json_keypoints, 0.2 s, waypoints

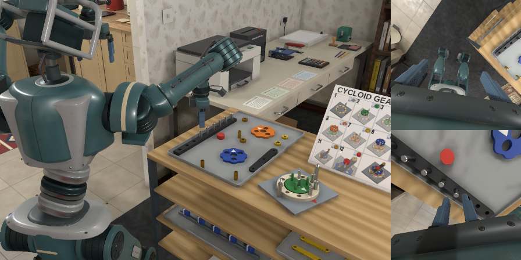R 467 -329 85, 0 0 -100, -93 -36 0, 26. L 351 28 372, 0 0 -100, 0 -100 0, 110. Base. Camera -868 -571 780, 86 17 -47, 19 -98 -1
{"right": {"points": [467.2, -329.4, 204.9, 488.5, -321.2, 84.9, 445.7, -337.7, 84.9]}, "left": {"points": [351.3, 27.6, 491.6, 351.3, -37.4, 371.6, 351.2, 92.6, 371.6]}, "base": [0.0, 0.0, 0.000]}

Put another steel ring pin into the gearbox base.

{"right": {"points": [466.3, -329.7, 179.2, 487.6, -321.5, 59.2, 444.8, -338.0, 59.2]}, "left": {"points": [351.0, 27.6, 491.9, 351.0, -37.4, 371.9, 351.0, 92.6, 371.8]}, "base": [-0.2, -0.1, 0.000]}
